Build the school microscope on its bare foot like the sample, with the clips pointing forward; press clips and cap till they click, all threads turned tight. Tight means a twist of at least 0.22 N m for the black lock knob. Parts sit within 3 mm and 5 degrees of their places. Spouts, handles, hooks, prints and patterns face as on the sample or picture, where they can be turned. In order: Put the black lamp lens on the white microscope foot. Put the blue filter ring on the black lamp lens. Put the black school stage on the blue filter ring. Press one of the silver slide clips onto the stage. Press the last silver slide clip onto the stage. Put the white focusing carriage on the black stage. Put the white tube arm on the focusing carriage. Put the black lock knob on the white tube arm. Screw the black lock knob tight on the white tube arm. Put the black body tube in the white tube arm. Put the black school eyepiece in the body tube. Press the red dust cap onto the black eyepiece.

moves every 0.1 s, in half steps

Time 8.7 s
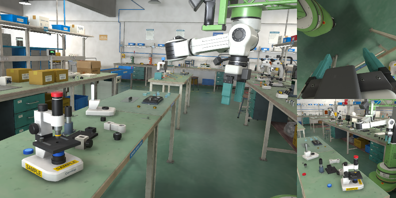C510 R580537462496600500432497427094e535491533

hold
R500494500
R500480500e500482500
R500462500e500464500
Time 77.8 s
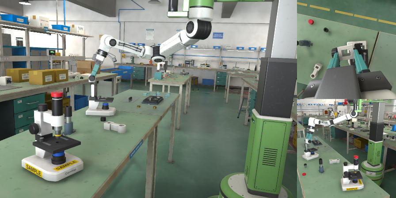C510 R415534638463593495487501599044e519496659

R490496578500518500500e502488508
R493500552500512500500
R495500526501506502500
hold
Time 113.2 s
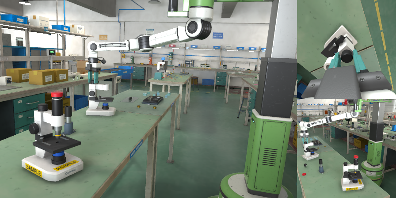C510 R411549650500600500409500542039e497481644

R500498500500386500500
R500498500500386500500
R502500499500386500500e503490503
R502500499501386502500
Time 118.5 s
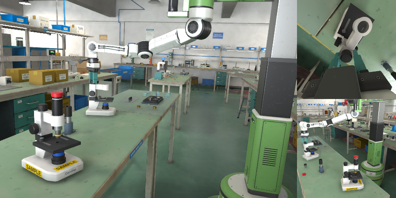C510 R412549650500600500570500429039e497491639

R500500500500420500500
R501498502500400500500
R500498500500390500500e503484510
R500498500500386500500
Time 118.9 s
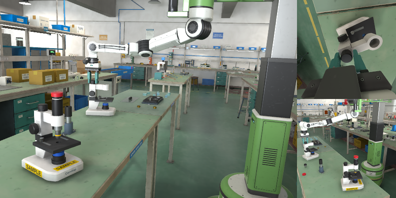C510 R412549650500600500600500493039e497488641

R500498500500386500500
R500498500500386500500
R500500500500386500500e504486507
R502500499500386500500
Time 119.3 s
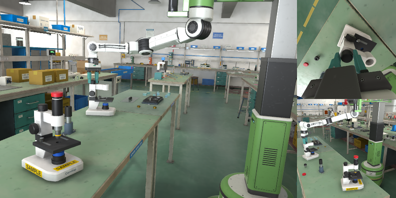C510 R411549650500600500573500568039e497486642

R502498499500386500500
R500498500500386500500e502486506
R500498500501386502500
R500500500500388500500
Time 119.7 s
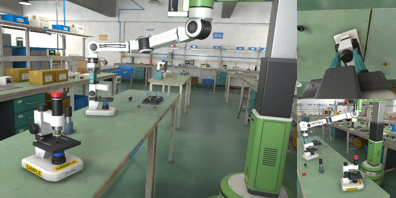C510 R412549650499600500499500600039e498483644

R500500500500388500500
R499498498500386500500e499486502
R502498499502386501500
R500498500502386501500
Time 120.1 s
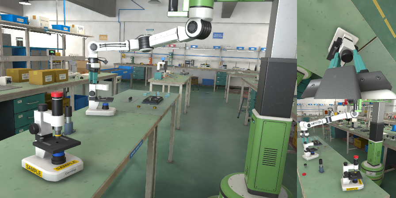C510 R412549650499600500427499568039e497481645

R500500500500386500500
R500500500500386500500e496488501
R500500500500386500500
R500498500502386499500
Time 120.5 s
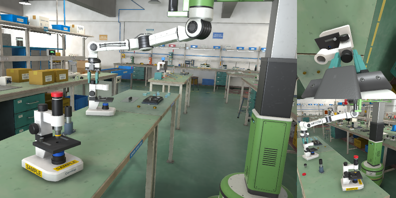C510 R411549650500600500400499492039e497480645

R502500499500386500500
R502498499500386500500e501490504
R500498500500386500500
R500498500501390502500
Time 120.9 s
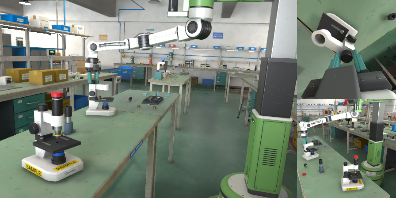C510 R411549650500600500438500422039e497478645

R500500500501410502500
R501500502500434500488e500492500
R500498500500462500500
R500498500
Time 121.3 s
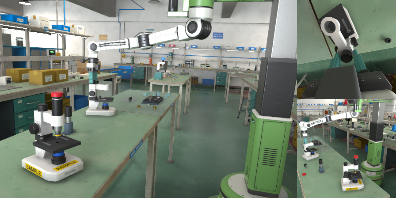C510 R411549650499600500474500403039e497477645

R502500499500498500500
hold
hold
R500498500500504500500
